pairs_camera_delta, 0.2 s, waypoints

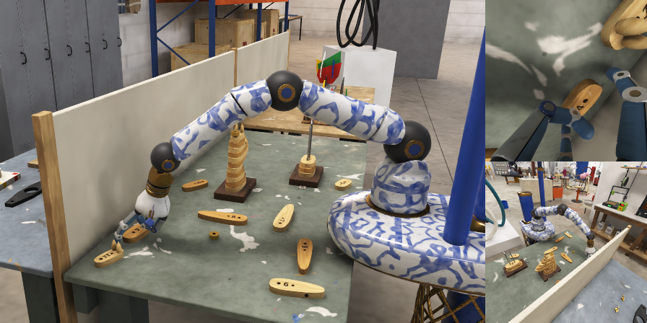R -262 200 1222, -30 83 46, -85 -46 27, 104, tips 0 27 97, 66 38 147, -67 38 147. Base. Camera 627, 3 -94 -35

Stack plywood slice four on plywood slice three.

position x=+0 y=+0 z=+0 grip=-8 thumb thumb_x=+0 thumb_y=+0 thumb_z=+0 index index_x=-9 index_y=-5 index_z=+1 middle middle_x=+8 middle_y=-4 middle_z=+1 | base forward=+0 left=+0 turn_left=+0.0
